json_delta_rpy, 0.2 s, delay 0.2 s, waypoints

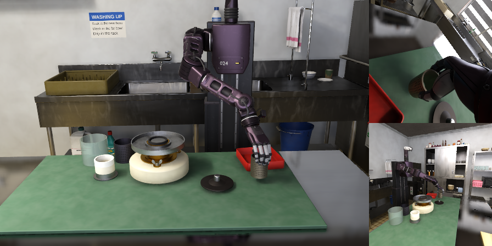R 579 105 98, 0 0 -100, 88 48 0, 53, tips 13 7 105, 17 72 105, 3 73 105, -11 68 102, -23 68 92. Base. Camera 1684 -24 601, -94 -12 -32, -12 99 -2

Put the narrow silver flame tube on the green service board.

{"arm": {"position": {"x": -0.1, "y": -0.1, "z": -22.1}, "rotation": {"roll": -0.9, "pitch": 0.8, "yaw": 0.1}, "grip": 0.48, "thumb": {"thumb_x": 0.0, "thumb_y": 5.0, "thumb_z": 0.0}, "index": {"index_x": 0.0, "index_y": -3.0, "index_z": 0.0}, "middle": {"middle_x": 0.0, "middle_y": -2.0, "middle_z": 0.0}, "ring": {"ring_x": 0.0, "ring_y": -1.0, "ring_z": 0.0}}, "base": {"forward": 0.2, "left": 0.4, "turn_left": 0.0}}
